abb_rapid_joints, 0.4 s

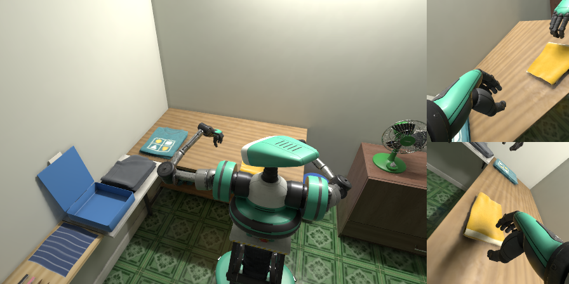R joints 67 32 -57 89 -94 67 145, 534 -18 98, 2 9 -100, 20 98 10, 60, tips 14 9 124, 21 84 125, 4 84 125, -12 84 121, -27 87 109. L joints -18 81 43 121 84 -67 11, 464 356 230, 8 -3 -100, -96 26 -8, 26, tips 15 -26 125, 21 -68 125, 4 -67 125, -13 -68 122, -28 -70 109. Torso joints 229. Base. Camera -763 -4 1238, 75 24 -61, 28 -96 -3
T_ROB_R: MoveAbsJ [66.6,32.3,-57.3,89.2,-94.0,66.6,145.2], vmax, fine, tool0;
T_ROB_R: g_MoveTo 59.6;
T_ROB_R: Set_thumb [14.5,9.3,124.2];
T_ROB_R: Set_index [21.1,83.6,124.8];
T_ROB_R: Set_middle [4.2,84.4,125.2];
T_ROB_R: Set_ring [-12.2,84.3,121.3];
T_ROB_R: Set_little [-27.5,86.7,109.0];
T_ROB_L: MoveAbsJ [-18.2,81.2,42.9,120.9,84.0,-67.0,11.1], vmax, fine, tool0;
T_ROB_L: g_MoveTo 26.3;
T_ROB_L: Set_thumb [15.2,-26.1,124.5];
T_ROB_L: Set_index [20.8,-67.5,125.5];
T_ROB_L: Set_middle [4.2,-67.3,125.5];
T_ROB_L: Set_ring [-12.5,-67.8,121.6];
T_ROB_L: Set_little [-27.6,-70.1,108.9];
Set_torso [228.8];
Set_base [0.0,0.0,0.0];

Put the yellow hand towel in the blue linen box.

T_ROB_R: MoveAbsJ [64.9,29.5,-58.3,85.7,-93.0,65.4,138.9], vmax, fine, tool0;
T_ROB_R: g_MoveTo 59.5;
T_ROB_R: Set_thumb [14.6,9.4,124.2];
T_ROB_R: Set_index [21.1,83.8,124.8];
T_ROB_R: Set_middle [4.3,84.5,125.2];
T_ROB_R: Set_ring [-12.1,84.5,121.3];
T_ROB_R: Set_little [-27.4,86.5,108.8];
T_ROB_L: g_MoveTo 26.1;
T_ROB_L: Set_thumb [15.1,-26.2,124.5];
T_ROB_L: Set_index [21.0,-67.7,125.3];
T_ROB_L: Set_middle [4.2,-67.2,125.4];
T_ROB_L: Set_ring [-12.5,-68.0,121.7];
Set_base [-0.2,0.0,0.0];
